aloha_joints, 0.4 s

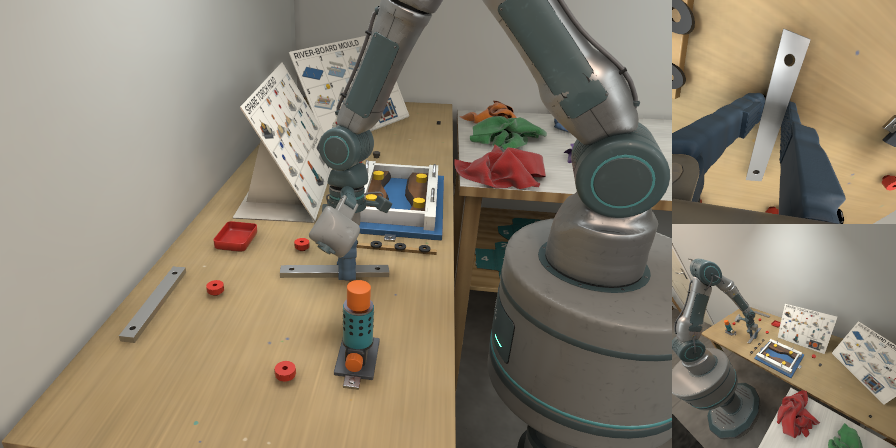R joints 10 32 125 13 25 -30, 451 -49 12, -2 10 -99, -14 98 10, 25. Torso joints 165. Base. Camera 355 831 598, 12 -87 -48, -99 -13 0
[0.173, 0.567, 2.188, 0.233, 0.429, -0.528, 0.28, 0.165, 0.000, 0.000, 0.000]

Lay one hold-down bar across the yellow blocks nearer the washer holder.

[0.195, 0.535, 2.194, 0.222, 0.457, -0.533, 0.00, 0.165, 0.000, 0.000, 0.000]
